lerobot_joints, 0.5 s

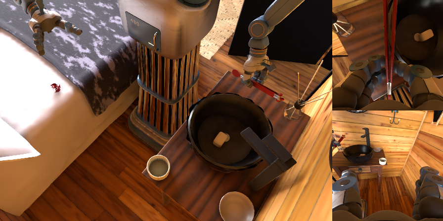R joints 30 52 4 105 62 60 -71, 467 -125 353, 21 94 -27, 98 -20 6, 115, tips 0 -72 116, 15 70 117, -15 70 117. L joints 115 49 19 137 -21 -39 69, 58 473 167, 30 32 -90, 91 -40 16, 7, tips 0 20 113, 15 -10 115, -15 -11 115. Torso joints 470. Camera 742 565 978, -39 -31 -87, -62 79 0
{"right_j1.pos": 29.8, "right_j2.pos": 51.5, "right_j3.pos": 4.1, "right_j4.pos": 104.9, "right_j5.pos": 61.7, "right_j6.pos": 60.4, "right_j7.pos": -71.2, "right_grip.pos": 100, "right_thumb_x.pos": 0.0, "right_thumb_y.pos": -71.6, "right_thumb_z.pos": 115.8, "right_index_x.pos": 15.3, "right_index_y.pos": 70.4, "right_index_z.pos": 117.4, "right_middle_x.pos": -15.3, "right_middle_y.pos": 70.4, "right_middle_z.pos": 117.4, "left_j1.pos": 115.3, "left_j2.pos": 49.3, "left_j3.pos": 18.8, "left_j4.pos": 136.7, "left_j5.pos": -21.3, "left_j6.pos": -39.5, "left_j7.pos": 68.8, "left_grip.pos": 7, "left_thumb_x.pos": 0.0, "left_thumb_y.pos": 19.7, "left_thumb_z.pos": 113.3, "left_index_x.pos": 15.2, "left_index_y.pos": -9.9, "left_index_z.pos": 114.6, "left_middle_x.pos": -15.3, "left_middle_y.pos": -10.9, "left_middle_z.pos": 114.5, "t1.pos": 469.7}

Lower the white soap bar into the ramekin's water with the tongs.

{"right_j1.pos": 29.8, "right_j2.pos": 51.5, "right_j3.pos": 4.1, "right_j4.pos": 105.0, "right_j5.pos": 61.7, "right_j6.pos": 60.3, "right_j7.pos": -71.2, "right_grip.pos": 100, "right_thumb_x.pos": 0.0, "right_thumb_y.pos": -71.6, "right_thumb_z.pos": 115.8, "right_index_x.pos": 15.3, "right_index_y.pos": 70.4, "right_index_z.pos": 117.4, "right_middle_x.pos": -15.3, "right_middle_y.pos": 70.4, "right_middle_z.pos": 117.4, "left_j1.pos": 112.9, "left_j2.pos": 44.3, "left_j3.pos": 12.7, "left_j4.pos": 137.2, "left_j5.pos": -47.9, "left_j6.pos": -51.6, "left_j7.pos": 81.2, "left_grip.pos": 0, "left_thumb_x.pos": 0.0, "left_thumb_y.pos": 15.1, "left_thumb_z.pos": 111.1, "left_index_x.pos": 14.8, "left_index_y.pos": -4.9, "left_index_z.pos": 113.4, "left_middle_x.pos": -14.3, "left_middle_y.pos": -5.7, "left_middle_z.pos": 112.5, "t1.pos": 469.0}
